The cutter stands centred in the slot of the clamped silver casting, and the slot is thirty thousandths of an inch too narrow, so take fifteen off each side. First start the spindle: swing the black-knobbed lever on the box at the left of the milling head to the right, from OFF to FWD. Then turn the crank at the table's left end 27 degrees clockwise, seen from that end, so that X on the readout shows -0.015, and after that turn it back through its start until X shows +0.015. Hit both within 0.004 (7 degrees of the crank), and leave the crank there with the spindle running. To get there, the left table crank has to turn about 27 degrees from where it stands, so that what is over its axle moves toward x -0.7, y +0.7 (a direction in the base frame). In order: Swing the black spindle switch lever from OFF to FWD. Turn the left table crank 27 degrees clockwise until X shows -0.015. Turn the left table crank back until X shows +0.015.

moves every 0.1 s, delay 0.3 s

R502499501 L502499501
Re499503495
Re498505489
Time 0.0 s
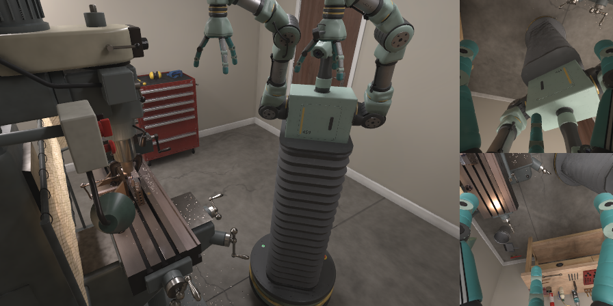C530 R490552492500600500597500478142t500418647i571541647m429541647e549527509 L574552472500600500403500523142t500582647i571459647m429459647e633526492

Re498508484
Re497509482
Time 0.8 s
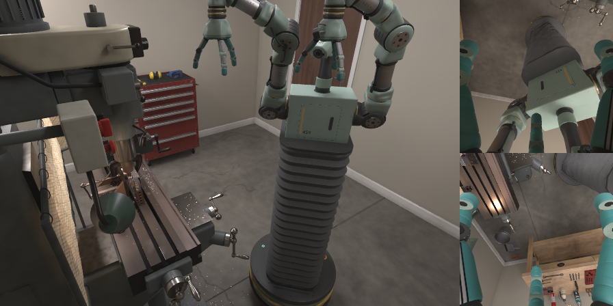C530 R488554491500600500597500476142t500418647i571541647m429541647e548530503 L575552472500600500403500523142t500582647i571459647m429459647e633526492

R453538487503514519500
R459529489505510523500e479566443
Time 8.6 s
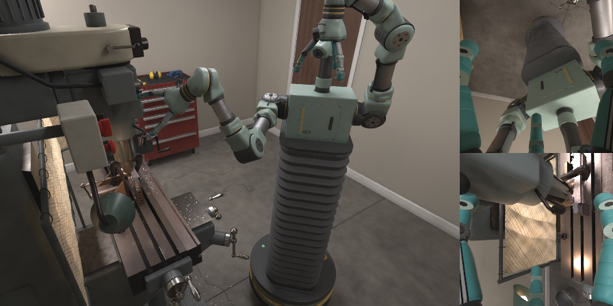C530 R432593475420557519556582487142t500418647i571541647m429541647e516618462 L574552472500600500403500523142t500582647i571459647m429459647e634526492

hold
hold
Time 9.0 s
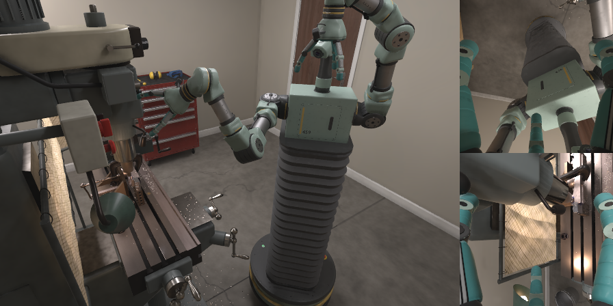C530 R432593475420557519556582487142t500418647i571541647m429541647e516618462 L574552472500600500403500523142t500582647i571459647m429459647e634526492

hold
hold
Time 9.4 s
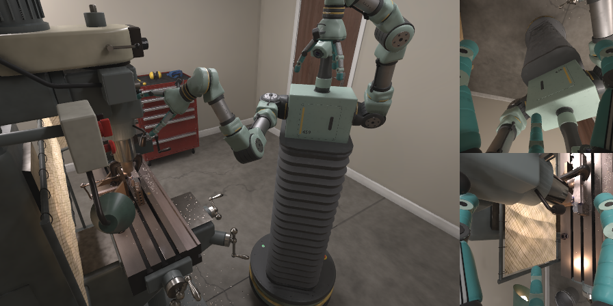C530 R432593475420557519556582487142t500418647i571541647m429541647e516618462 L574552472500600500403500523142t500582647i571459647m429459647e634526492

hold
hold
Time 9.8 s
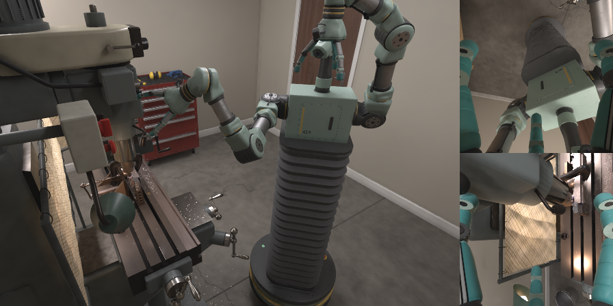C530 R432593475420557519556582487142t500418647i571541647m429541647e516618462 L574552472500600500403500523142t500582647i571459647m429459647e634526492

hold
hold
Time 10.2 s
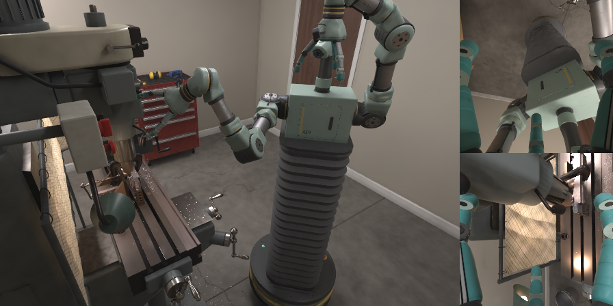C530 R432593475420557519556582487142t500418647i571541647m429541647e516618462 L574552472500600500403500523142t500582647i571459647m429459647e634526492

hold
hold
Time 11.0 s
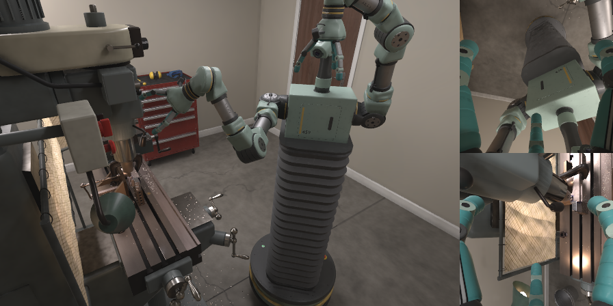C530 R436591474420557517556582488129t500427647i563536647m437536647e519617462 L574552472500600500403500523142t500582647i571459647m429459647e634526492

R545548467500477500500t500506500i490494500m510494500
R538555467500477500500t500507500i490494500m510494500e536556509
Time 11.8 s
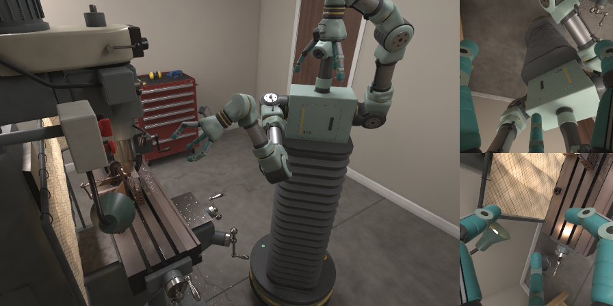C530 R462616453420557482556582513082t500445647i540523647m460523647e544640462 L574552472500600500403500522142t500582647i571459647m429459647e633526492

R519563461500482499500t500514497i479488494m521488494
R518563460500482499500t500503499i497498499m503498499
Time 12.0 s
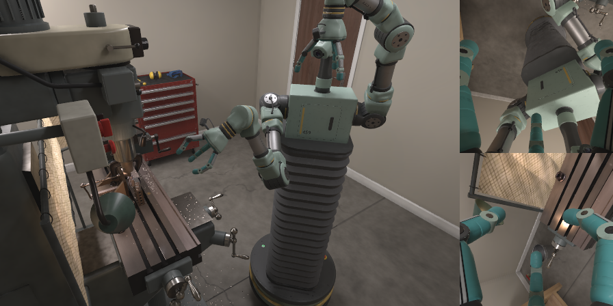C530 R466625447422557474554582519076t500451647i539522647m461522647e543650466 L574552472500600500403500523142t500582647i571459647m429459647e633526492

R517563458500483499500t500516497i487493496m513493496
R516562457499484500500t500497502i510506503m490506503
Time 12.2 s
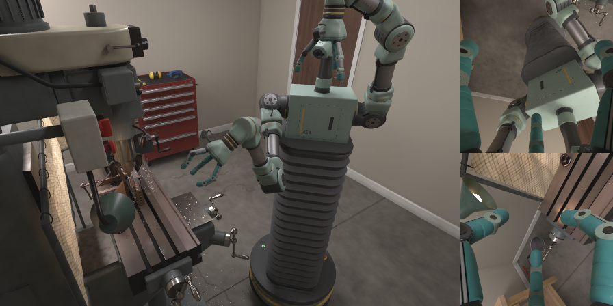C530 R469635441425557466552582524069t500454647i535520646m465520646e542661472 L575552472500600500403500523142t500582647i571459647m429459647e633526492

R515561456499485500500t500496501e491532535
R515560455499487500500e500523527
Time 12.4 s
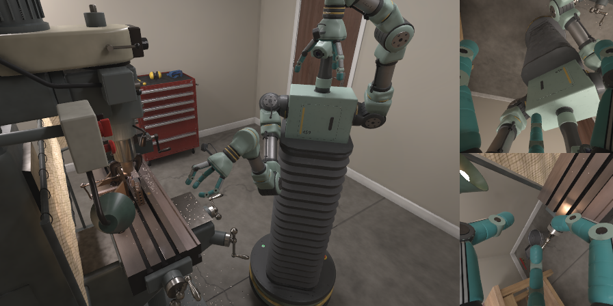C530 R471645434429557460550582529053t500460645i527516644m473516644e541669479 L575552472500600500403500523142t500582647i571459647m429459647e633526492

R514559453499488499500e504516519
R514558451499489499500i502501500m498501500
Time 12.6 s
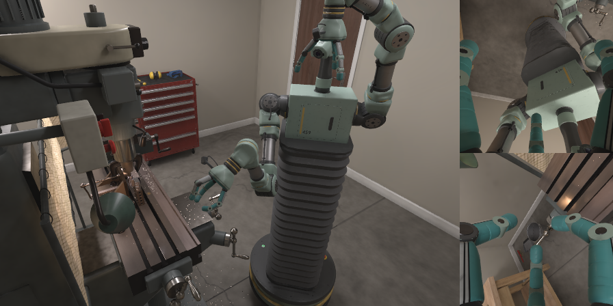C530 R473654427432557454547582533053t500463646i529517645m471517645e538676485 L574552472500600500403500523142t500582647i571459647m429459647e633526492

R513557450499490500500
R513554449499491500500
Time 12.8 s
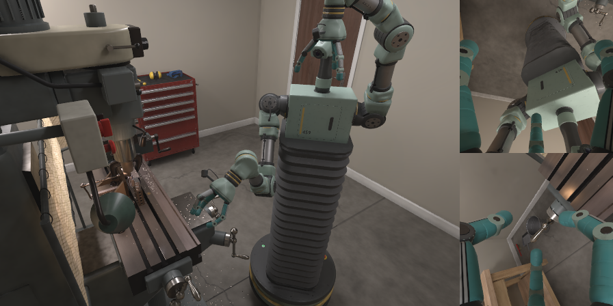C530 R475664420435558450545582536066t500458646i535520647m465520647e538680490 L574552472500600500403500522142t500582647i571459647m429459647e633526492

R511550451499493500500
R510544455499494500500
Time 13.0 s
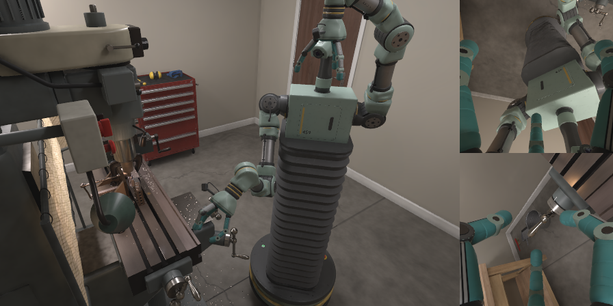C530 R477673412439558446543581539067t500458646i536521647m464521647e538682493 L574552472500600500403500523142t500582647i571459647m429459647e633526492

R508535462
R507525470499497501500
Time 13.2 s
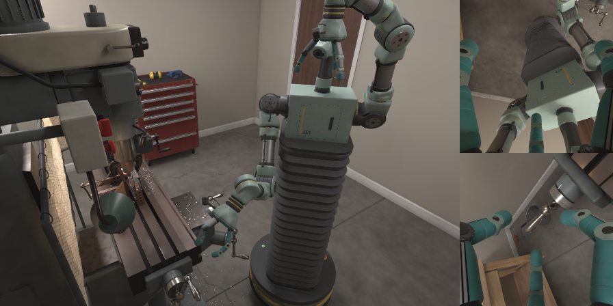C530 R479682405441558444542581541068t500458646i536521647m464521647e539683494 L575552472500600500403500523142t500582647i571459647m429459647e633526492

R505514480
hold
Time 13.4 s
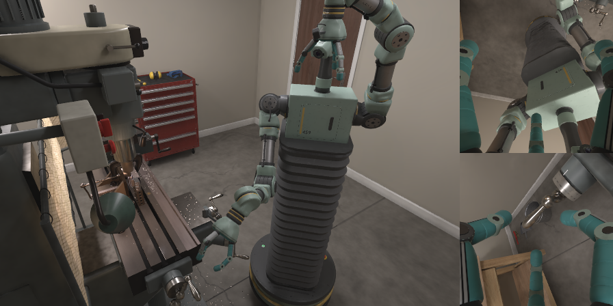C530 R481689398443558442541581542068t500458646i536521647m464521647e539682493 L574552472500600500403500523142t500582647i571459647m429459647e633526492

R502501496499499500500
hold
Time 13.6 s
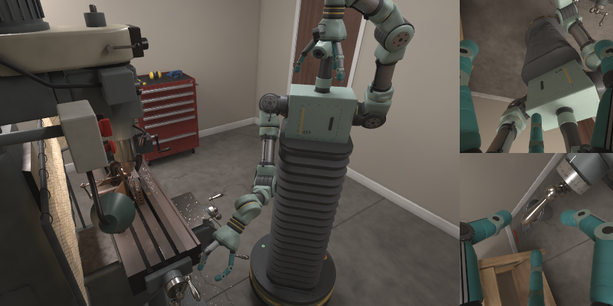C530 R481693393443558441540582542068t500458646i536521647m464521647e539681491 L574552472500600500403500523142t500582647i571459647m429459647e633526492

hold
hold
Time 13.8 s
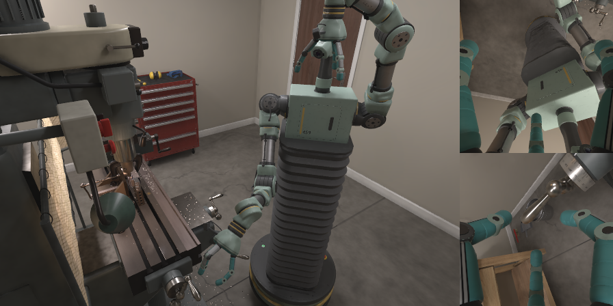C530 R482695391444557441539582542068t500458646i536521647m464521647e539680490 L575552472500600500403500523142t500582647i571459647m429459647e633526492

hold
hold
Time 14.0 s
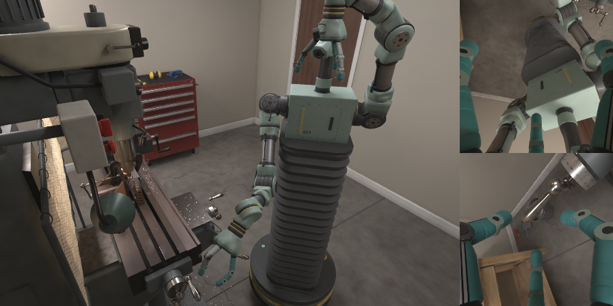C530 R482695391444557440539582542068t500458646i536521647m464521647e539680490 L575552472500600500403500523142t500582647i571459647m429459647e633526492

R500498501
hold
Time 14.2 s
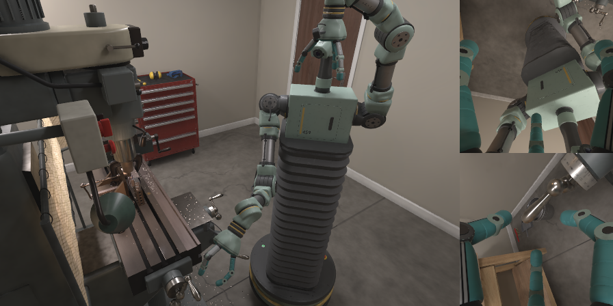C530 R482695391444557440539582542068t500458646i536521647m464521647e539680490 L575552472500600500403500523142t500582647i571459647m429459647e633526492

hold
R500498501
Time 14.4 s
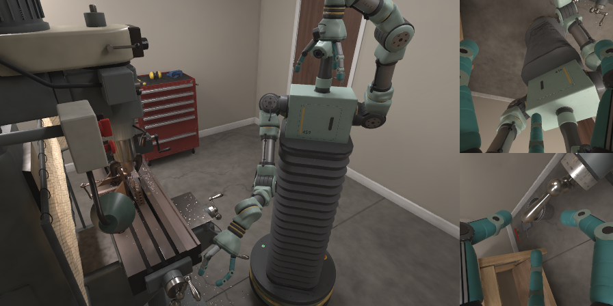C530 R482695391444557440539582542068t500458646i536521647m464521647e539680490 L575552472500600500403500523142t500582647i571459647m429459647e633526492

hold
hold
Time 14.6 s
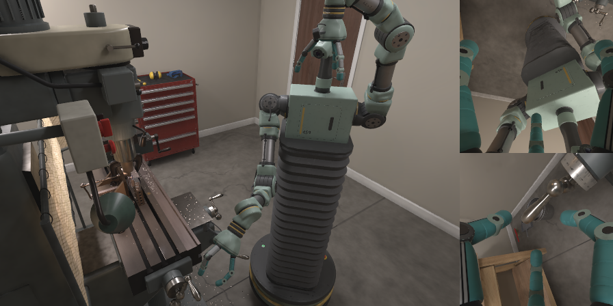C530 R482695391444557440539582542068t500458646i536521647m464521647e539680490 L575552472500600500403500523142t500582647i571459647m429459647e633526492

hold
hold
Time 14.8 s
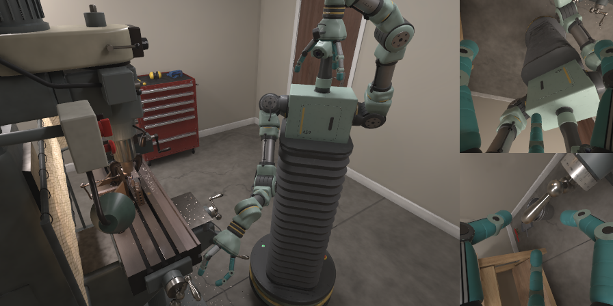C530 R482695391444557440539582542068t500458646i536521647m464521647e539680490 L574552472500600500403500523142t500582647i571459647m429459647e633526492

hold
hold
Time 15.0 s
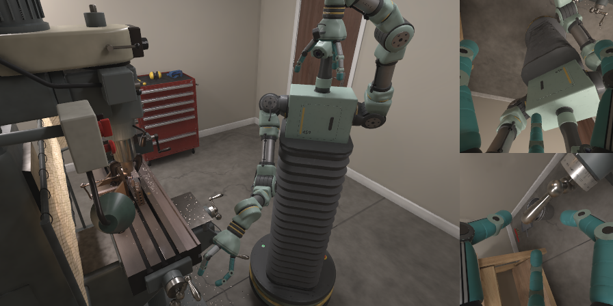C530 R481695391444557440539582542068t500458646i536521647m464521647e538680490 L574552472500600500403500523142t500582647i571459647m429459647e633526492

hold
hold
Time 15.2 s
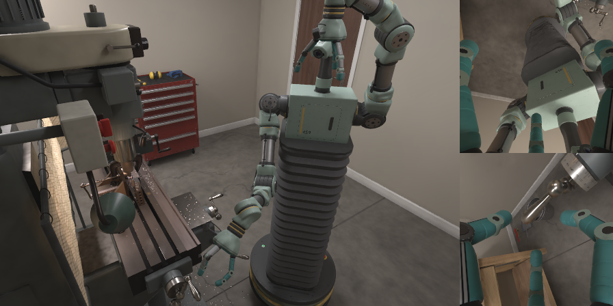C530 R481695391444557440539582542068t500458646i536521647m464521647e538680490 L574552472500600500403500523142t500582647i571459647m429459647e633526492

hold
hold
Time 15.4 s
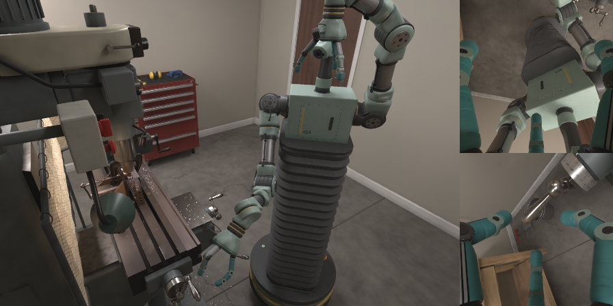C530 R481695391444557440539582542068t500458646i536521647m464521647e538680490 L574552472500600500403500523142t500582647i571459647m429459647e633526492

hold
hold
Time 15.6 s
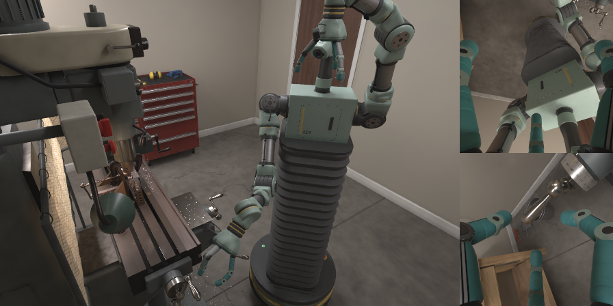C530 R481695391444557440539582542068t500458646i536521647m464521647e538680490 L574552472500600500403500523142t500582647i571459647m429459647e633526492

hold
hold
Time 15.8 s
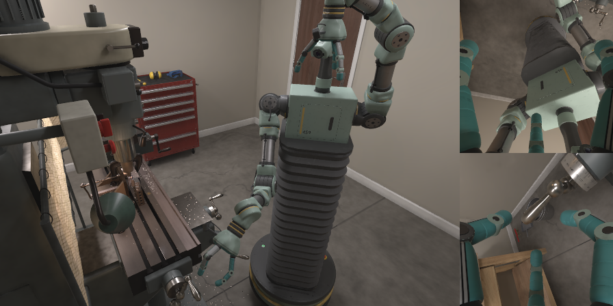C530 R481695391444557440539582542068t500458646i536521647m464521647e538680490 L574552472500600500403500523142t500582647i571459647m429459647e633526492

hold
hold
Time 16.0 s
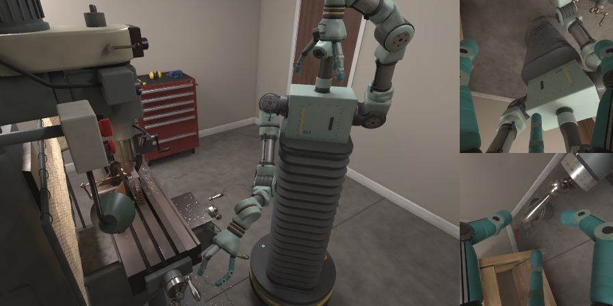C530 R481695391444557440539582542068t500458646i536521647m464521647e538680490 L574552472500600500403500523142t500582647i571459647m429459647e633526492

hold
hold
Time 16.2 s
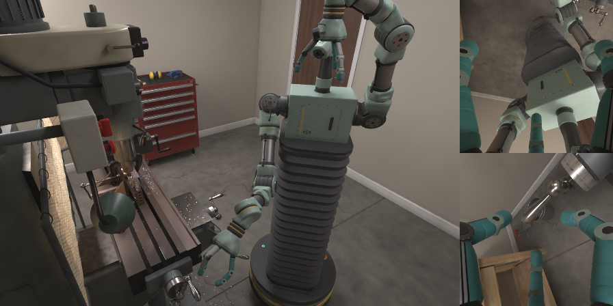C530 R481695391444557440539582542068t500458646i536521647m464521647e538680490 L574552472500600500403500523142t500582647i571459647m429459647e633526492

hold
hold
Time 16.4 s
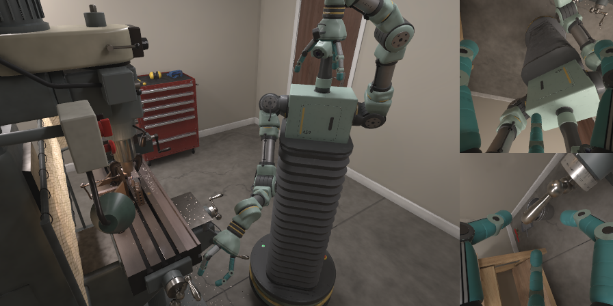C530 R481695391444557440539582542068t500458646i536521647m464521647e538680490 L574552472500600500403500523142t500582647i571459647m429459647e633526492

hold
hold
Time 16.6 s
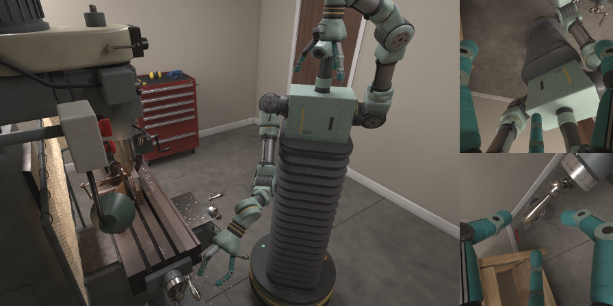C530 R481695391444557440539582542068t500458646i536521647m464521647e538680490 L574552472500600500403500523142t500582647i571459647m429459647e633526492

hold
hold
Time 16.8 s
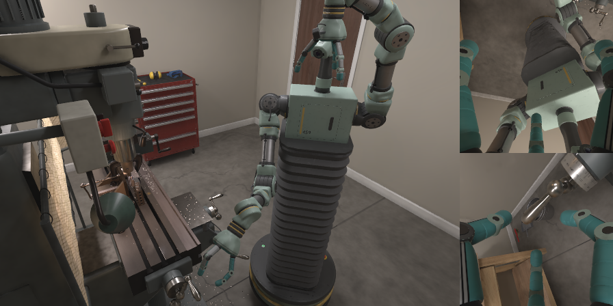C530 R481695391444557440539582542068t500458646i536521647m464521647e538680490 L574552472500600500403500523142t500582647i571459647m429459647e633526492

hold
hold
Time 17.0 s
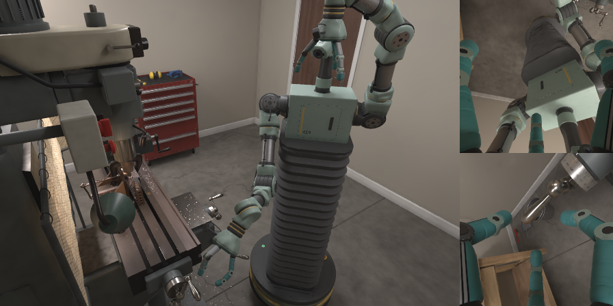C530 R481695391444557440539582542068t500458646i536521647m464521647e538680490 L574552472500600500403500523142t500582647i571459647m429459647e633526492

hold
hold
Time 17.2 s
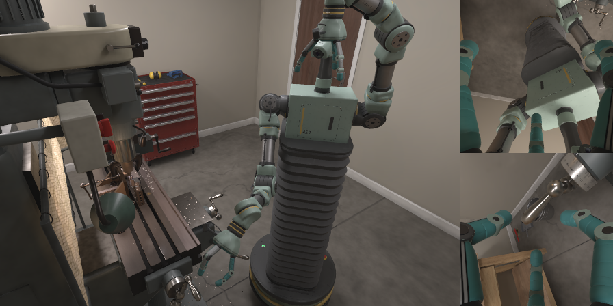C530 R481695391444557440539582542068t500458646i536521647m464521647e538680490 L574552472500600500403500523142t500582647i571459647m429459647e633526492

hold
hold
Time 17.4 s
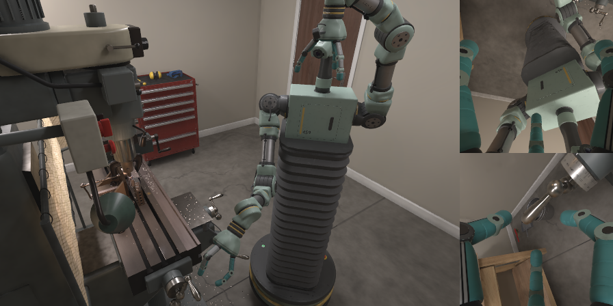C530 R481695391444557440539582542068t500458646i536521647m464521647e538680490 L574552472500600500403500523142t500582647i571459647m429459647e633526492

hold
hold
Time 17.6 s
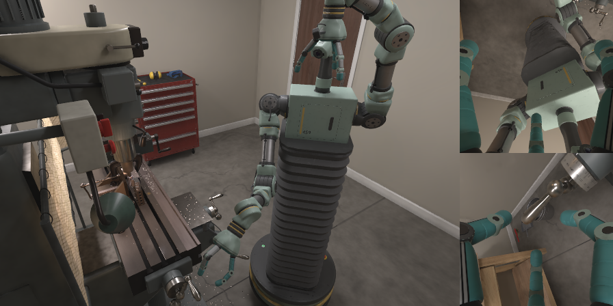C530 R481695391444557440539582542068t500458646i536521647m464521647e538680490 L574552472500600500403500523142t500582647i571459647m429459647e633526492

hold
hold
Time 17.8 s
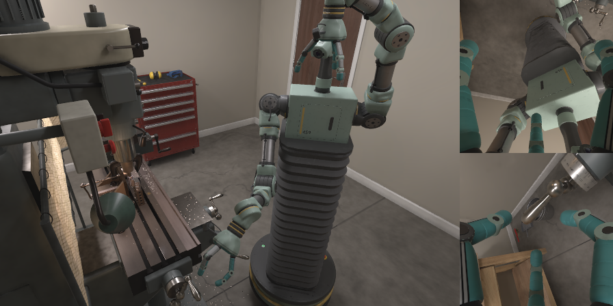C530 R481695391444557440539582542068t500458646i536521647m464521647e538680490 L574552472500600500403500523142t500582647i571459647m429459647e633526492

hold
hold
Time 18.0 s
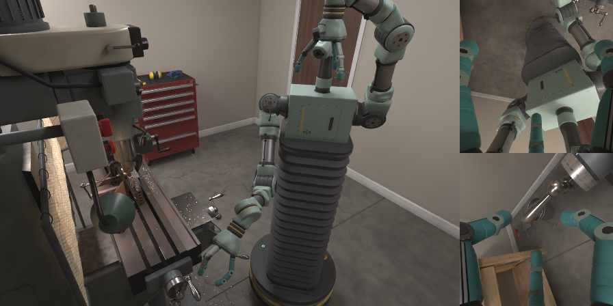C530 R481695391444557440539582542068t500458646i536521647m464521647e538680490 L574552472500600500403500523142t500582647i571459647m429459647e633526492

hold
hold
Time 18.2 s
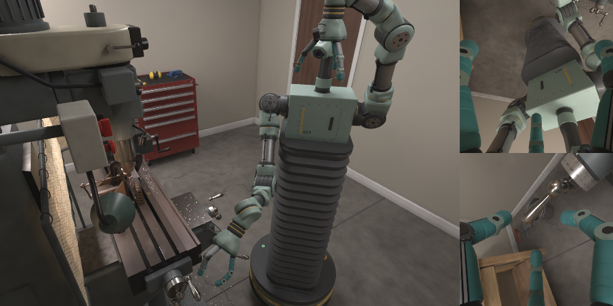C530 R481695391444557440539582542068t500458646i536521647m464521647e538680490 L574552472500600500403500523142t500582647i571459647m429459647e633526492

R497502496t500504501i496498500m504498500
R492507492t500511501i489494500m511494500
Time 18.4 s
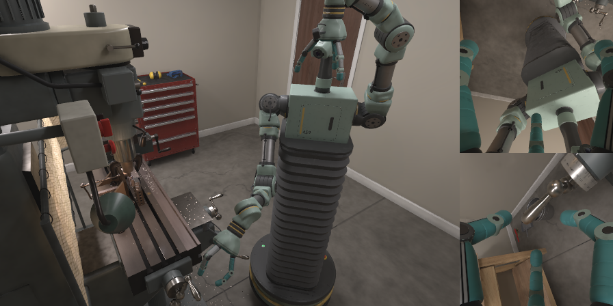C530 R481695391444557440539582542068t500458646i536521647m464521647e538680490 L574552472500600500403500523142t500582647i571459647m429459647e633526492

R486513486t500512500m511494500
R483518483t500509500
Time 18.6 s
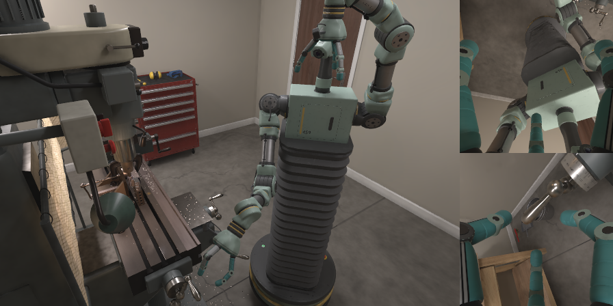C530 R481695391444557440539582542068t500458646i536521647m464521647e538680490 L574552472500600500403500523142t500582647i571459647m429459647e633526492

R481520481t500510497i488493496m512493496
R481520480t500503500i497498500m503498500
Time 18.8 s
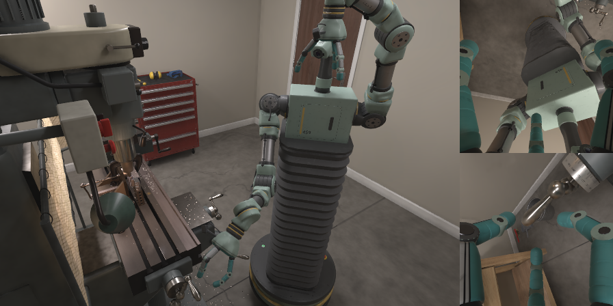C530 R480696389444557440539582542054t500465647i530518647m470518647e538679489 L575552472500600500403500523142t500582647i571459647m429459647e633526492

R483516483t500509497i489494496m511494496
R488513487t500518492i479488488m521487488
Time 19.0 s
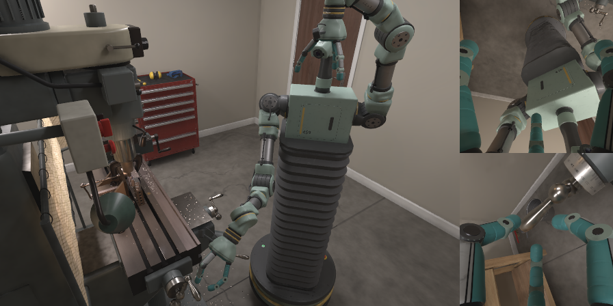C530 R477699386444557440539582542043t500470647i526515647m475515647e536677487 L575552472500600500403500523142t500582647i571459647m429459647e633526492

R495509494t500502499i497498499m504498499
R502508499t500496502i509503504m491503504
